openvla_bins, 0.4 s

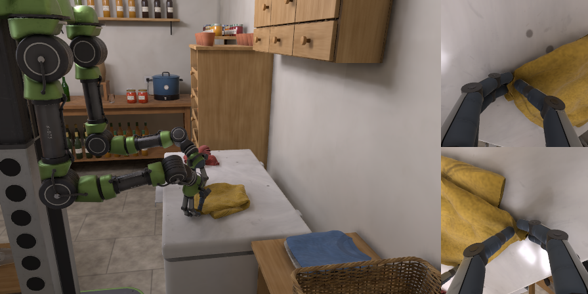R -85 237 1199, 12 87 48, -59 45 -67, 12, tips 0 -8 145, 12 12 146, -12 29 145. L -88 172 1394, 16 97 19, 76 0 -65, 5, tips 0 8 146, 12 -11 147, -12 -17 145. Base. Camera 1484, 1 -95 -32

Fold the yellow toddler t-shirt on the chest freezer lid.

128 128 128 128 128 128 0 128 132 128 128 122 128 128 129 128 128 128 128 128 128 128 0 128 127 128 128 134 128 128 133 128 128 128 128
